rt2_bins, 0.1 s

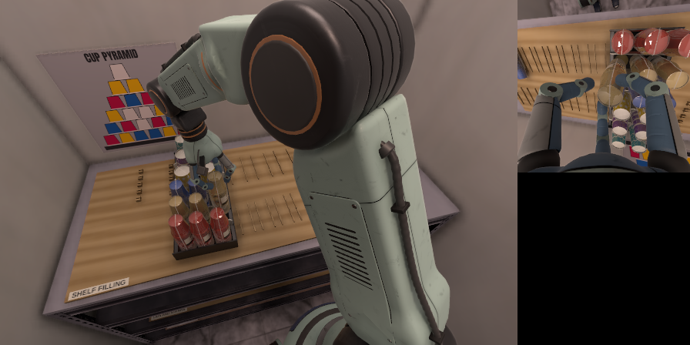R 450 105 256, -13 -18 -98, 67 71 -22, 39, tips 0 -24 145, 27 12 146, -26 12 146. Base. Camera 40 177 737, 59 -28 -75, -43 -90 0

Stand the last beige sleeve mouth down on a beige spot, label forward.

0 128 129 126 128 128 128 211 128 128 128 128 128 128 128 128 128 128 128 128
